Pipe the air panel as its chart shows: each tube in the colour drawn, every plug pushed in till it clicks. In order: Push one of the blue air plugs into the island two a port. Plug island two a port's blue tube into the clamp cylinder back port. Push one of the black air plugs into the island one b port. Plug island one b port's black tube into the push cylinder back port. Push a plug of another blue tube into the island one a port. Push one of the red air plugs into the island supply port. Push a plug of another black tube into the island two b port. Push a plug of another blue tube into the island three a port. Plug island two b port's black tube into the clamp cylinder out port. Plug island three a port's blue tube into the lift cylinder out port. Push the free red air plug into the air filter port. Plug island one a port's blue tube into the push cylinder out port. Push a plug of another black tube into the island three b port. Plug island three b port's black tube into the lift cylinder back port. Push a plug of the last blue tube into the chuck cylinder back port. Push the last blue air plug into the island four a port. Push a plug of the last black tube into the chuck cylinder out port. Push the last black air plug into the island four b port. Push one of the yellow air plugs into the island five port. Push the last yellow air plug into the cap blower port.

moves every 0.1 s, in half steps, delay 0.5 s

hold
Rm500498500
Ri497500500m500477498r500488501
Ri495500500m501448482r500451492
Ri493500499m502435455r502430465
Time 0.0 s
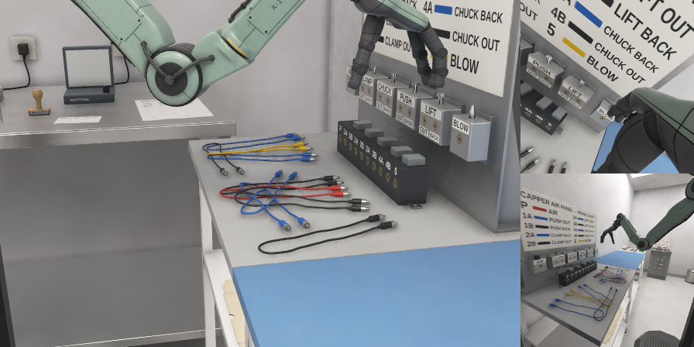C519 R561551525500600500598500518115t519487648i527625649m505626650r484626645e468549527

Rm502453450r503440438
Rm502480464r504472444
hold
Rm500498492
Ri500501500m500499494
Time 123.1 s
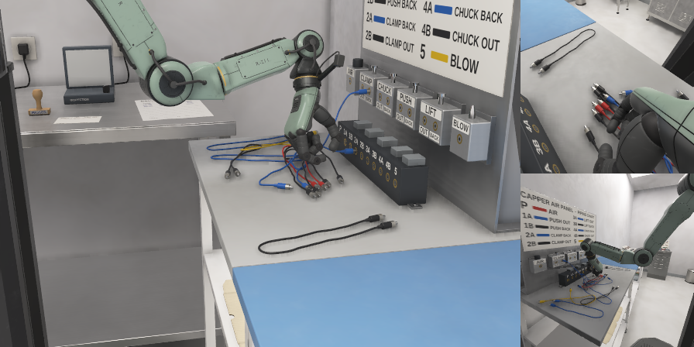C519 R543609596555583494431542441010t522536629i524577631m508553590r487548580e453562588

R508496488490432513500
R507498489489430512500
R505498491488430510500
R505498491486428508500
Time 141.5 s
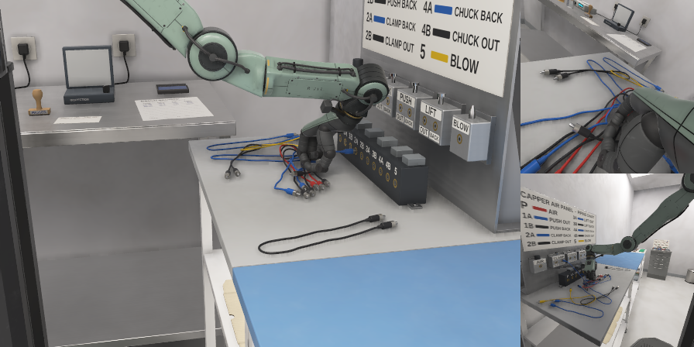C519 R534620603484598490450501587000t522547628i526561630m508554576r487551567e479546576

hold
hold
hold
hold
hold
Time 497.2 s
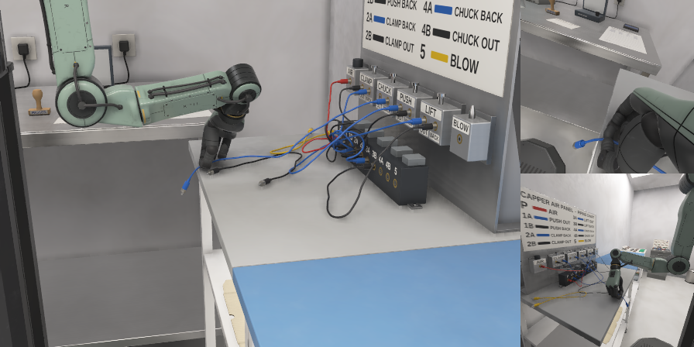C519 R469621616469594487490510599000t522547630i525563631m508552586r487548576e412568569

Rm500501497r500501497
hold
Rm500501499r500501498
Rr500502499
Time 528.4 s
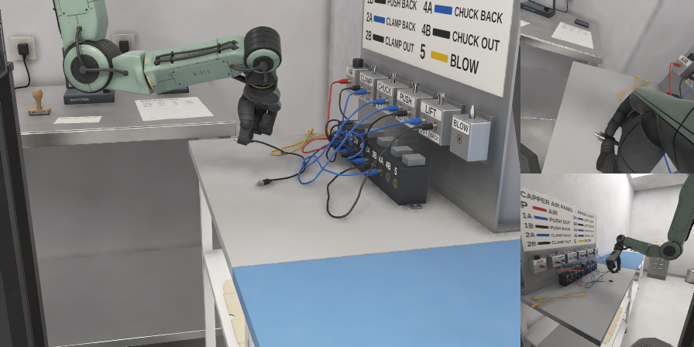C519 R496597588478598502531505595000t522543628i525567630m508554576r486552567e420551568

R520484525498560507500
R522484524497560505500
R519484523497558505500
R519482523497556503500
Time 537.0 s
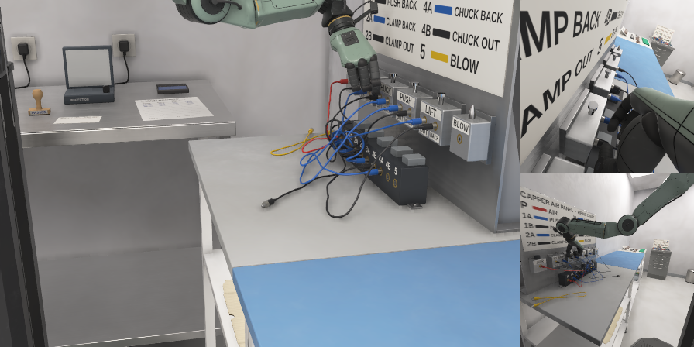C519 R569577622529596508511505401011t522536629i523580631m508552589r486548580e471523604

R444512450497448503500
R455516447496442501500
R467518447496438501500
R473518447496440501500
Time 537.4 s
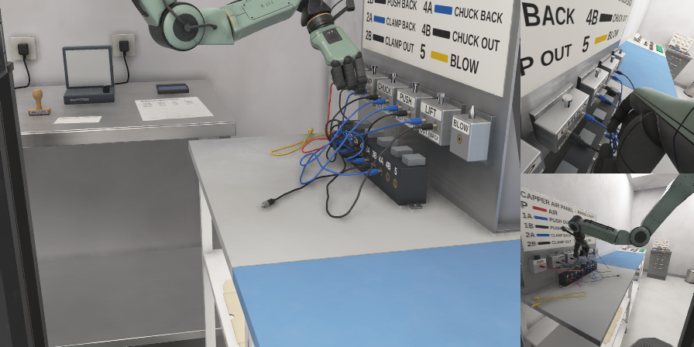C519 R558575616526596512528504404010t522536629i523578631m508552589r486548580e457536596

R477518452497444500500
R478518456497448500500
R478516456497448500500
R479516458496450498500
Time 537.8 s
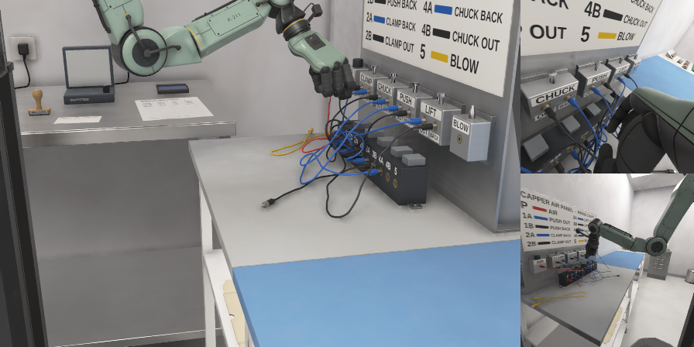C519 R546578606519596518561503421010t522536629i523578631m508552589r486548580e438546582

R479516458496450498500
R480516459497450500500
R480516459499450498500
R480516462499454498500
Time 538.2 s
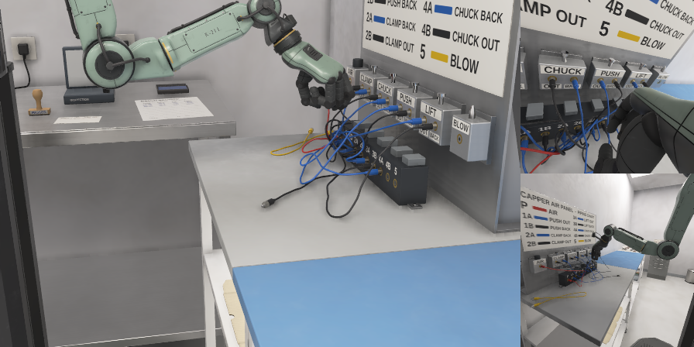C519 R540582596509597522589502454010t522536629i523578631m508552589r486548580e425550573

R487508477499472498500
hold
hold
hold
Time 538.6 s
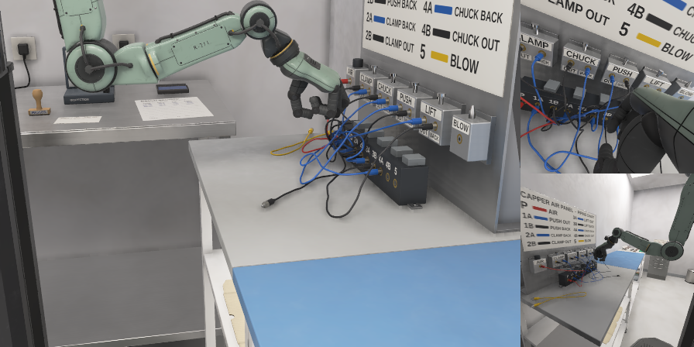C519 R535585586502598522600500491010t522536629i523578631m508552589r486548580e420551569

hold
hold
R502494499
R500488500e500488500
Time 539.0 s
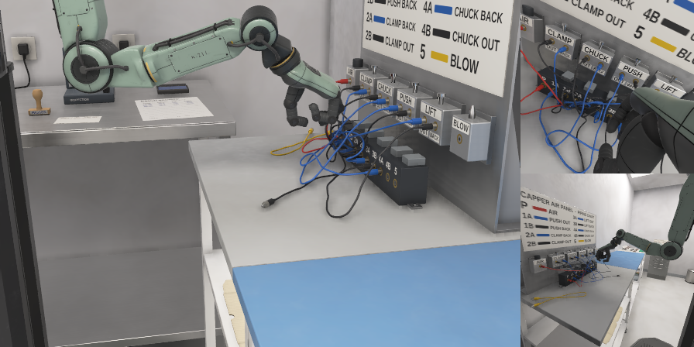C519 R532587581498598522599499514010t522536629i523578631m508552589r486548580e420551568

R500490500e500486500
hold
hold
hold
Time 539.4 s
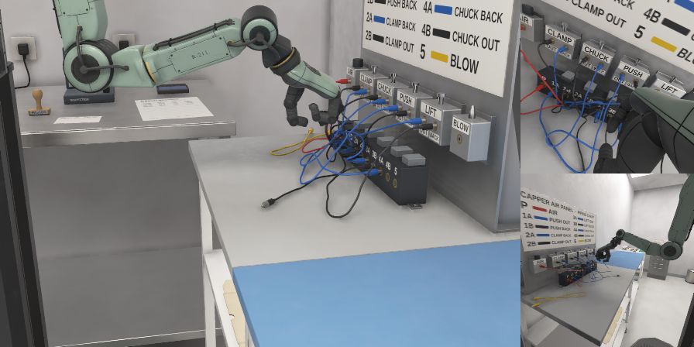C519 R532587581498598521599499513010t522536629i523578631m508552589r486548580e420551568

R494502487498484501500
R487504474495468504500
R486506470491452505500
R486508470489436506500
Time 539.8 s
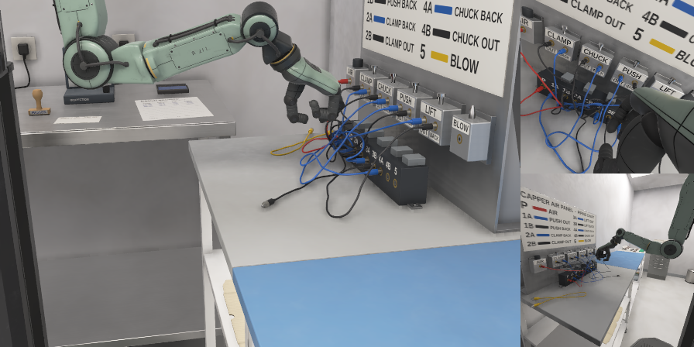C519 R532585581498598521599499513010t522536629i523578631m508552589r486548580e420549568

R486508470489428506500
R487506472488424504500
R485506471487420503500
R480508472486418501500
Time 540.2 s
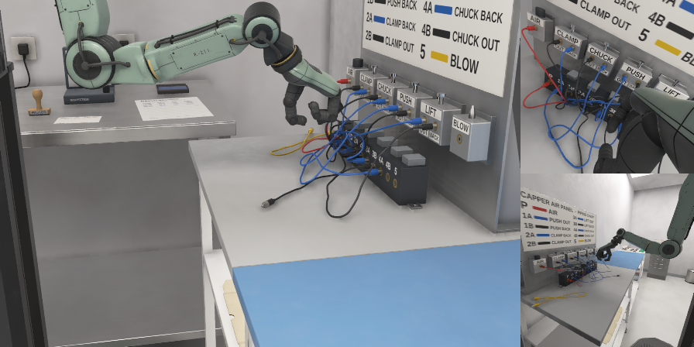C519 R530586578494598519597501525010t522536629i523578631m508552589r486548580e422549567

R478516476486420498500
R475524479485418497500
R471530483486418496500
R470536485488422494500
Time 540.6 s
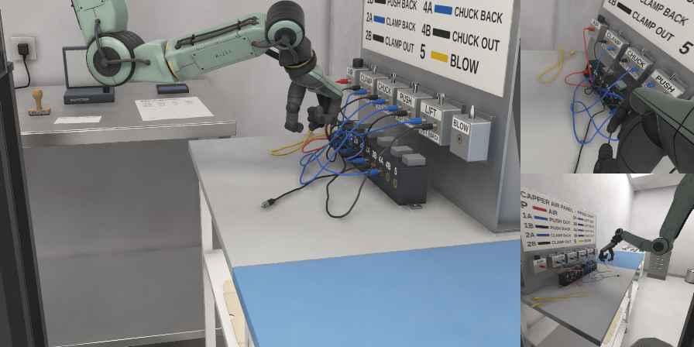C519 R527588571485599505571507570010t522536629i523578631m508552589r486548580e435546563

R469538487488424489500
R467538485490426485500
R467540485490428485500
R469540484493434488500
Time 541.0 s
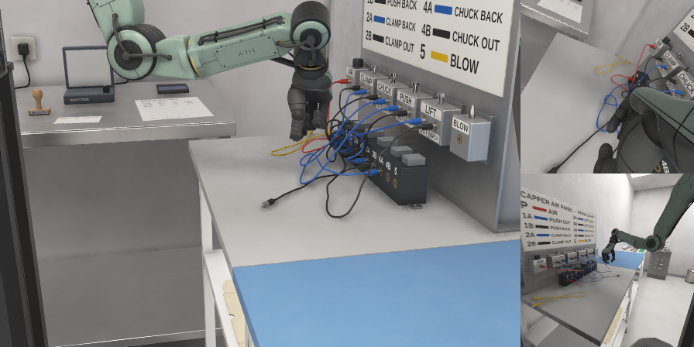C519 R522591565490598486517516597010t522536629i523578631m508552589r486548580e445543561

R473538483495446494500
R482534484498466501500
R488524489500484503500
R496510495500494503500
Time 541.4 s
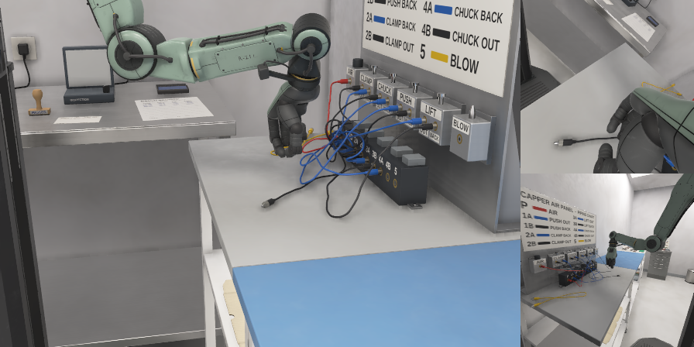C519 R517599561510597477463525589010t522536629i523578631m508552589r486548580e443544563

hold
hold
R500500500
hold
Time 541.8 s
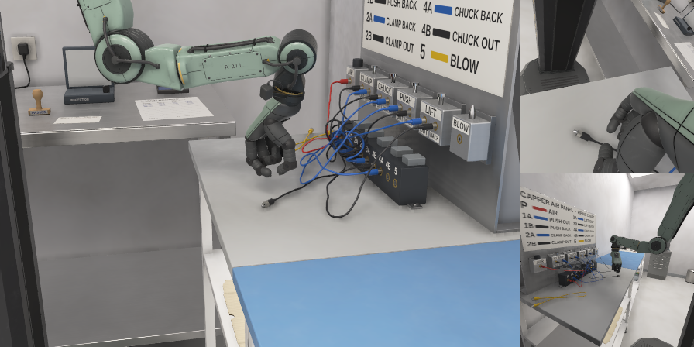C519 R511608558524595481432530567010t522536629i523578631m508552589r486548580e437546565

hold
hold
hold
hold
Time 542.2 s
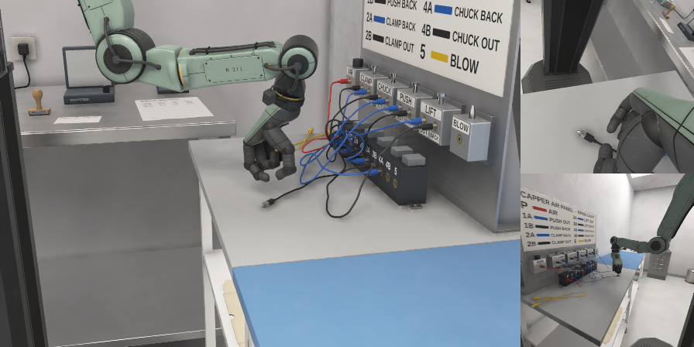C519 R511609557523596482430530565010t522536629i523578631m508552589r486548580e438545565

R496510495
R492520491499500506500
R492528486500500513500
R493530485501502520500
R496530488503502526500
R500528490503502529500
R502524493503502526500
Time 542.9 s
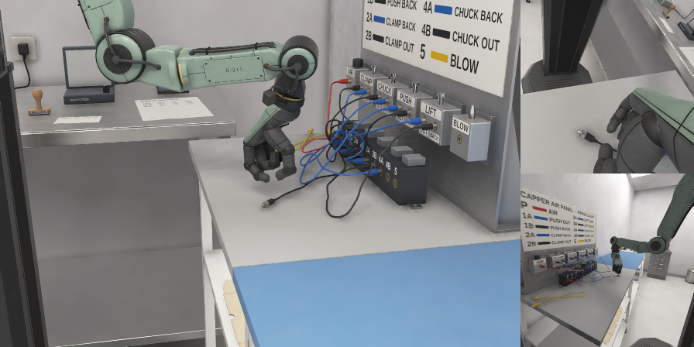C519 R511610557523596482430530565010t522536629i523578631m508552589r486548580e438545564

R503522497503500523500
R502516499503500516500
R500506500501500507500
R498502501
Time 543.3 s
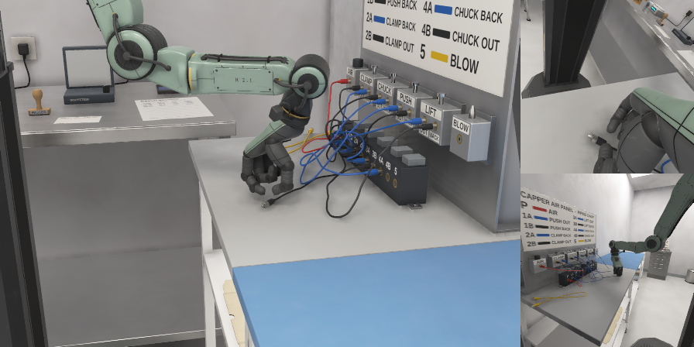C519 R508617554509598483427519566010t522536629i523578631m508552589r486548580e446543562

hold
hold
R500502500
hold
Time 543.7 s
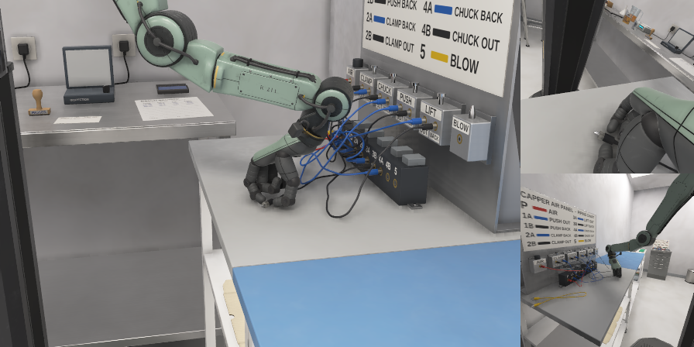C519 R508622553492598484425504566010t522536629i523578631m508552589r486548580e459536560

Rt500502500i500497500
Rt500504500i500495500
hold
Ri500496501
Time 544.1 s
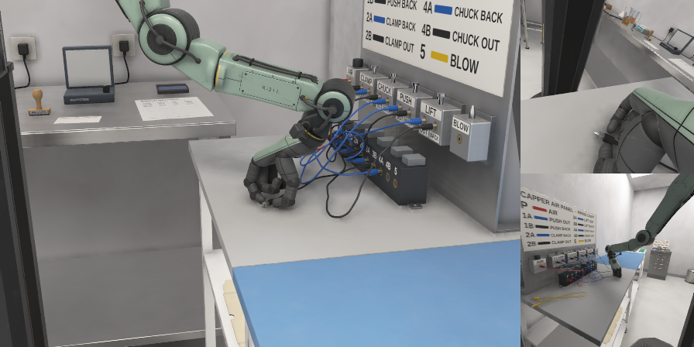C519 R508622553491598484425504566009t522536629i523577630m508552589r486548580e460536560

Rt500502500i500496501
R500502500i500496501
Rt500503500i500495500
Rt500500499i500499499
Rt501503498i501498498m500500498r500501498
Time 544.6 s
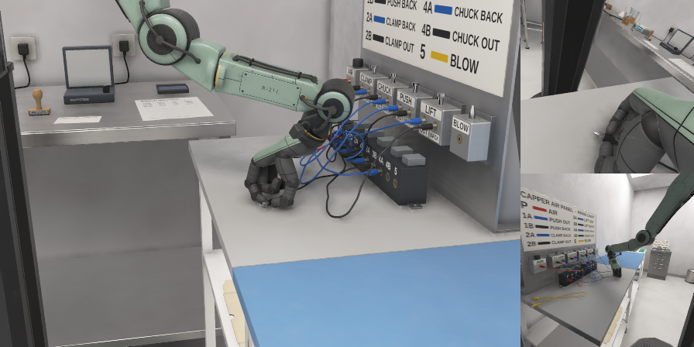C519 R508622553491598484425504566004t522539629i524572630m508552589r486548580e460536560

Rt501505497i501496497m500500496r501500496
Ri501495498
Rt501506498i501495498m500500496r500500497
Rm500500496r500500497
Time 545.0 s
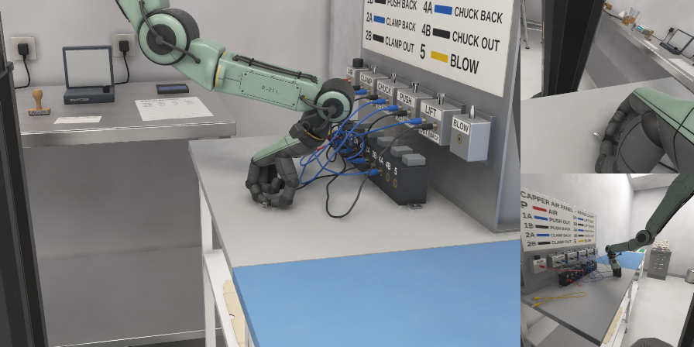C519 R508622553491598484425504566001t522541629i524568631m508552589r486548580e460536560

Ri501495498m500500496r500500497
Rm500500496r500501497
R502494499499504496500t501511495i501490495m500500496r500501497
R500480497497510487500t502519490i503483490
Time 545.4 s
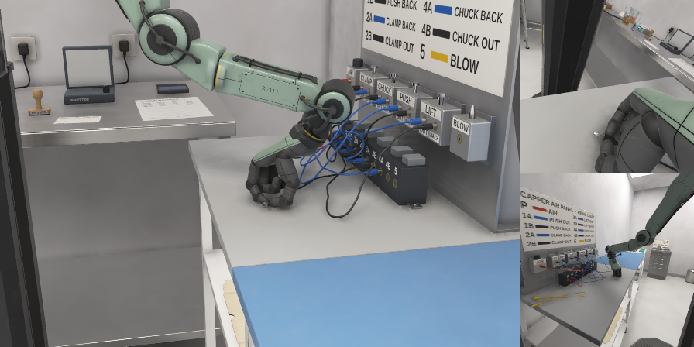C519 R508622553491598484425504566000t522541628i525568629m508552586r487548576e460536560

R499470498498514481500t503522488i504481488m500501497r500501497
R497466497496516480500i504480488
R508460494497532484500m500501498r500501498
R522452490500552490500r500501498
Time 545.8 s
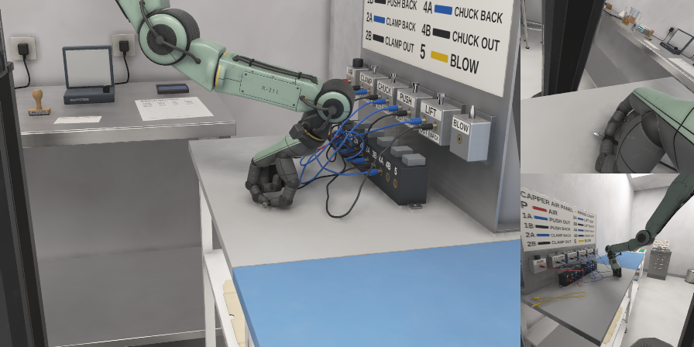C519 R508622553492598484426504567000t522542628i525568630m508553580r487549572e460536560

R532450489502566499500i504480487
R534456491502574506500
R532462495500576510500
R529468497499576511500
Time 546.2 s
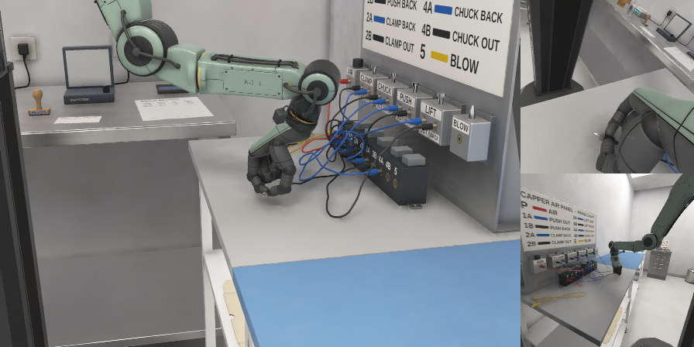C519 R509615552503598482436515575000t522543628i525567630m508553577r487550569e449541561

R526470500498576510500
R524472501495576507500
R524472501494576505500
R524474501493576503500
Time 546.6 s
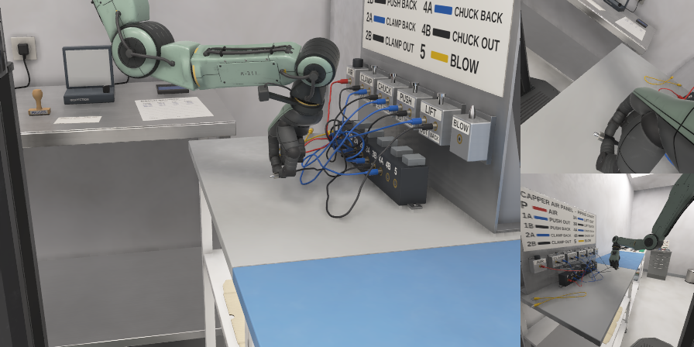C519 R515605550493598483482515597000t522543628i525567630m508554576r487551567e447542557

R520478502491576505500
R518482503491576505500
R517488505494576505500
R515492506495576507500
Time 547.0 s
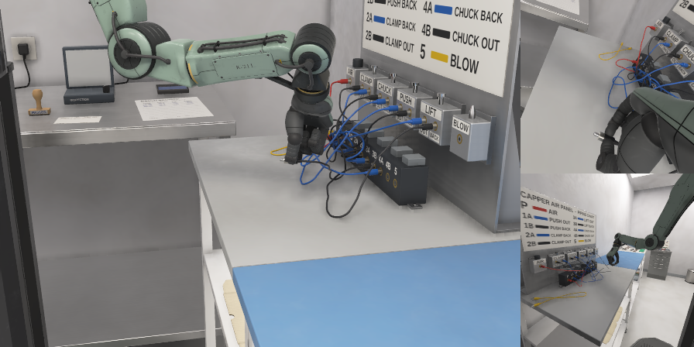C519 R520598551478597489537519591000t522543628i525567630m508554576r487551567e446542556

R513494507496574508500
R512494506496572508500
R511494507498572507500
R512494506499572508500
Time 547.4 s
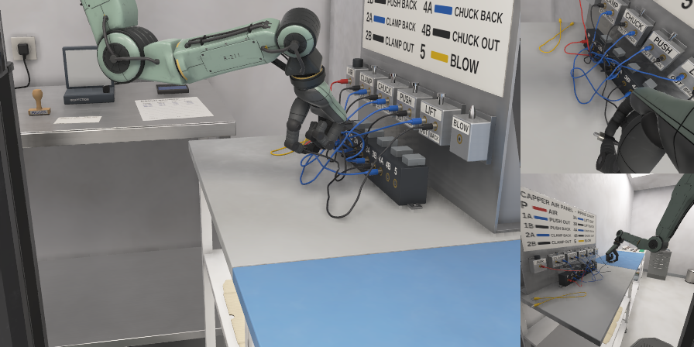C519 R525593551470595498580526554000t522543628i525567630m508554576r487551567e440544559

R512500506502572509500
R515504506502572509500
R515508506503572507500
R516512507503572507500
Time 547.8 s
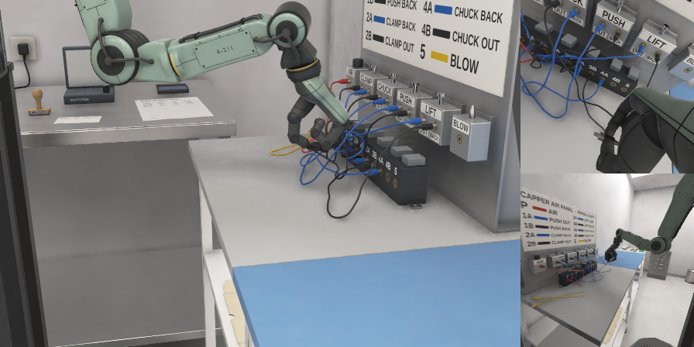C519 R527592553468594513595532502000t522543628i525567630m508554576r487551567e436546562

R516516507503572507500
R518516509505572506500
R519518508505568503500
R526524510505560503500
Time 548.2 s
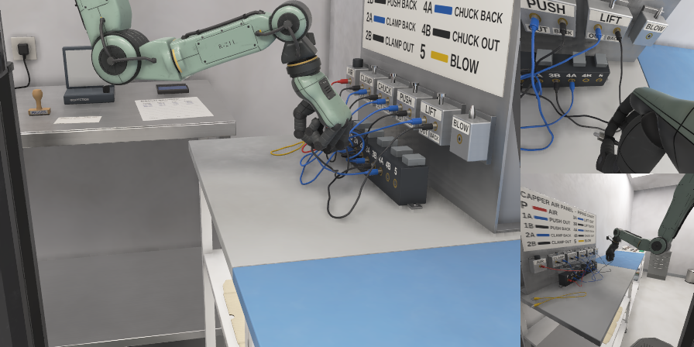C519 R531592555474591531579539453000t522543628i525567630m508554576r487551567e436546564

R534530511504550502500
R544538513503534500500
R553546514503520500500
R557546516503514500500
